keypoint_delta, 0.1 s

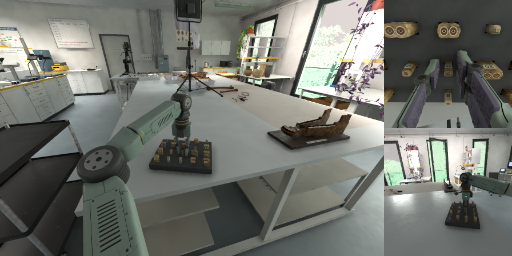R -46 418 577, 0 100 0, 99 0 -11, 26. Base. Head -18 27. Camera 476, 0 45 89, 100 0 0

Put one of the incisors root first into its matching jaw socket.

R500500500517500498483500502
